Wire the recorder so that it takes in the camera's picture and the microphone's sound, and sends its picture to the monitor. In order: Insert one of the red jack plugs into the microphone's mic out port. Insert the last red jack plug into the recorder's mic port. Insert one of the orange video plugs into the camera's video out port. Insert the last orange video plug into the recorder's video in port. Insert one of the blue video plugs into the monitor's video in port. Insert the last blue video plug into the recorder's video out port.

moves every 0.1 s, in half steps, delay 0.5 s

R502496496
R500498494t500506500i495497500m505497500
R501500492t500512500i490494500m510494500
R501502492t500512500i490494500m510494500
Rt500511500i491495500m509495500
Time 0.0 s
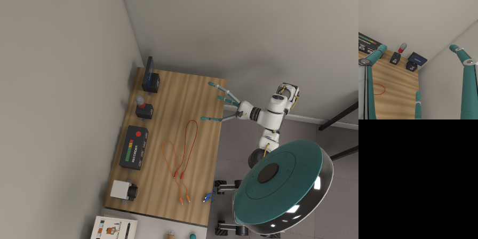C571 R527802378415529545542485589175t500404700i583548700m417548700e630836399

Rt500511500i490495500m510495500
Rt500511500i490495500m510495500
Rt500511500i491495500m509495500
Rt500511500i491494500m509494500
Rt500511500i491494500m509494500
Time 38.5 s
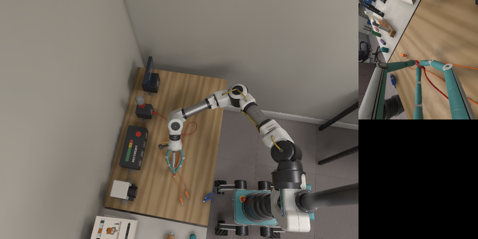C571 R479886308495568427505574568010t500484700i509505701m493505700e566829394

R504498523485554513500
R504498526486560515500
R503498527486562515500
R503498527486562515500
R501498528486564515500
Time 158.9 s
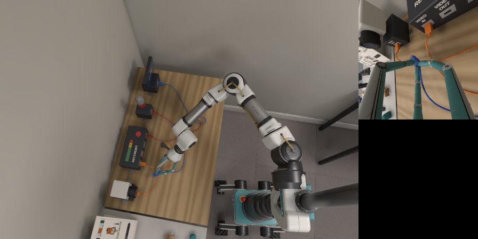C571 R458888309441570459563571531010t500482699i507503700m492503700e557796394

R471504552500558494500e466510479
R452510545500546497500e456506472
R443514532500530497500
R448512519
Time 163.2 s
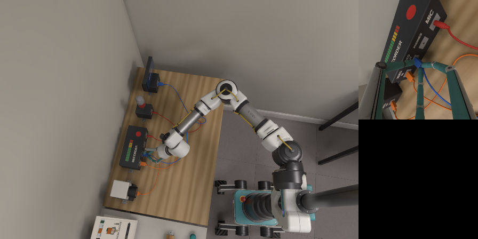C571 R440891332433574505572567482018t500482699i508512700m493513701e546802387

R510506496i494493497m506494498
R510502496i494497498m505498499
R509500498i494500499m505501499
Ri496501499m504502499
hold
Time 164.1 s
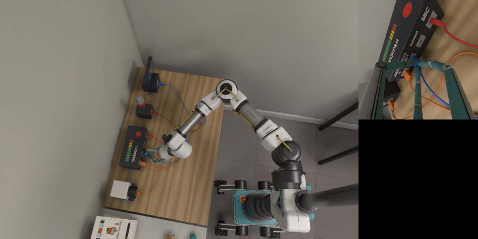C571 R442892332431572505571569482010t500482699i507503700m493504701e548803388

R512490495t500491500i520513500m480512498
R522476494t500485500i517510500m483510499
R539466493t500483500i514508500m486508500
R554452495t500485500i510506500m490506501e535480525
R565440496e545476530
R575428506i503502500e560470538
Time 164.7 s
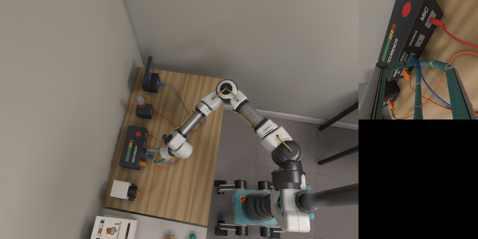C571 R443892332431572505571568482024t500481699i516509699m484509699e548803388

R581420514
R580420518
R573426516
R555444511
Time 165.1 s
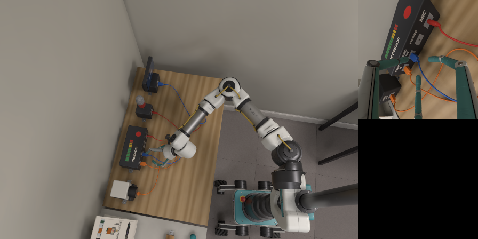C571 R450886331431572505571569482066t500461699i534520699m466520699e554800392

R536464508
R518480503
hold
hold
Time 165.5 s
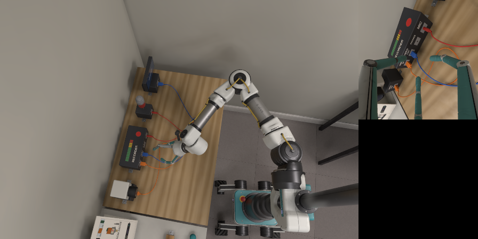C571 R463872334431572505570569482069t500459699i535521699m465521699e567796399

hold
hold
hold
hold
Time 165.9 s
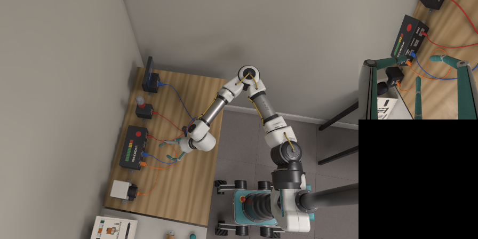C571 R470866335431572505571569482069t500459699i535521699m465521699e571795401

hold
hold
hold
hold
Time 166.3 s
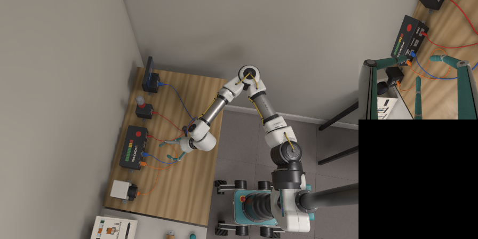C571 R470866335431572505571568482069t500459699i535521699m465521699e571795401

hold
hold
hold
hold
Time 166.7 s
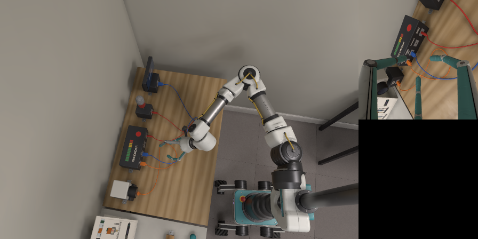C571 R470866335431572505571568482069t500459699i535521699m465521699e571795401

done
